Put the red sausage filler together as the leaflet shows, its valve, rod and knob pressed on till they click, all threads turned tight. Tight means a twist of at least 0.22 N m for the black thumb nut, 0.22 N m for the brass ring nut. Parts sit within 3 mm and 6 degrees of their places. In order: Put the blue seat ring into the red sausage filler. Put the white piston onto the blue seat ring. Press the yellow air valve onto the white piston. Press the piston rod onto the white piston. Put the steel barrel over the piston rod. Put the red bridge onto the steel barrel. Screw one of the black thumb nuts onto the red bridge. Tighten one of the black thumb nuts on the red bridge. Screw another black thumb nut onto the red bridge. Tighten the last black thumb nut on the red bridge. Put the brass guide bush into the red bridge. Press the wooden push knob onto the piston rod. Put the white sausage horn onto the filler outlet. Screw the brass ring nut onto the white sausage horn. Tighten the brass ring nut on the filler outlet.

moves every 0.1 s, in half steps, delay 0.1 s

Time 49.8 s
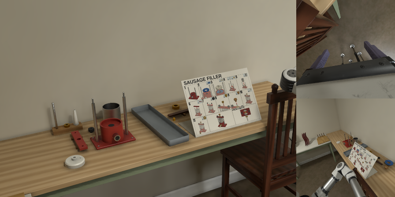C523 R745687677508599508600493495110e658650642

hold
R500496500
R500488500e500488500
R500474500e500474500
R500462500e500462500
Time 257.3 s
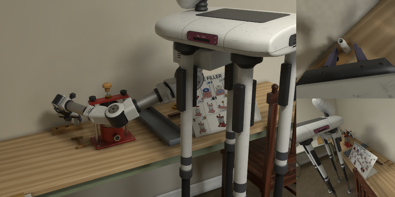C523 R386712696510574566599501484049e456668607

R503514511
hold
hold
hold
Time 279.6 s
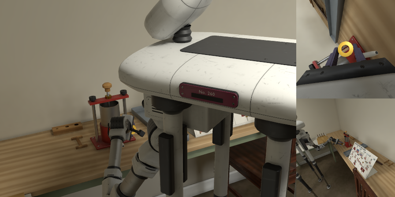C523 R468699632516554583480584449045e457712505

R488498455506510517500
R484502439509514525500
R482518431512518533500e511502410
R482536428513522539500e489478386
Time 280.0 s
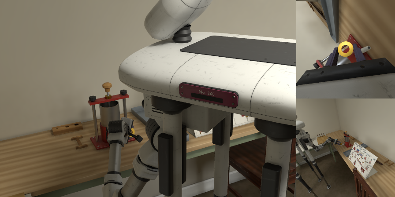C523 R466699624515552584467583454045e460714496

R483556440512520537500
R487570458511518531500
R489560486508512523500
R488536508504508517500
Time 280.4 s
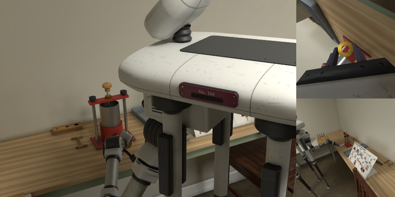C523 R463710612514548586442575468045e459709475

R488514518501504509500
R490504518
R493500512
Re506506506
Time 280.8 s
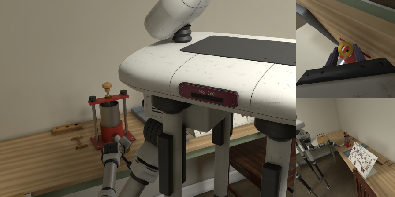C523 R460715614513548587435570471045e456708475

R500498500
hold
hold
R495498508
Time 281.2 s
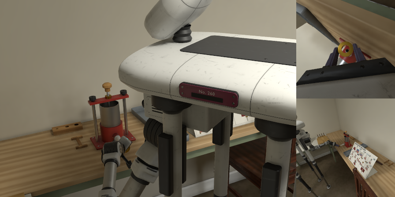C523 R460714615513548587435570471045e457708476

R491496515
R487498525
R486498533503500501500
R483498537
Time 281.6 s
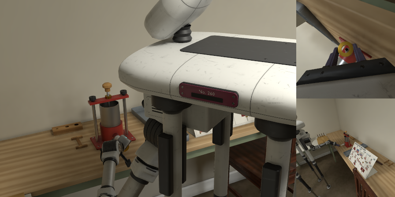C523 R458714617513548587435570471045e455708479

R483498540
R481500541500500500500
R481500541e487498542
R482500538
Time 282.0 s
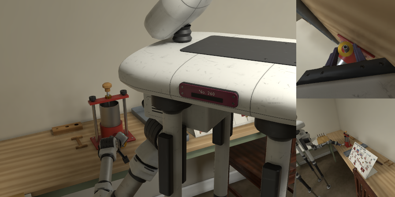C523 R455714625513547587435571472045e452708487

R487500535
R488498526
R492498517
hold
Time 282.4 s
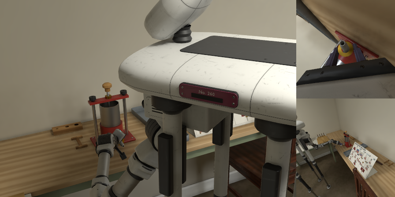C523 R452714633514547587435571472045e449706494

R499500503
hold
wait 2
R498500501
R499500506
